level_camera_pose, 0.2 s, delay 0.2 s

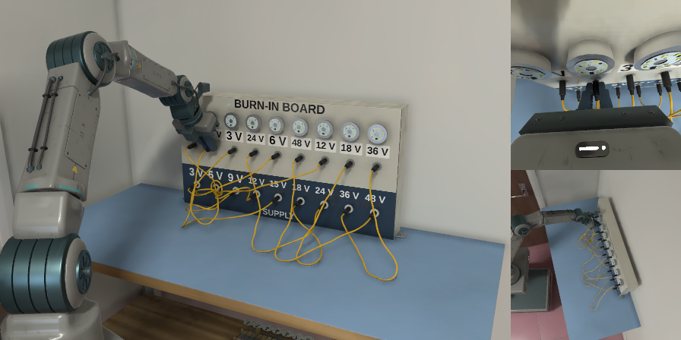R -134 351 1391, 30 77 56, 88 0 -47, 11. Base. Camera 545, -1 29 96, 100 2 0
R467588598530577556588500453011 B500500500

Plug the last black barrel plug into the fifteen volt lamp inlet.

R468588600530577557588500453000
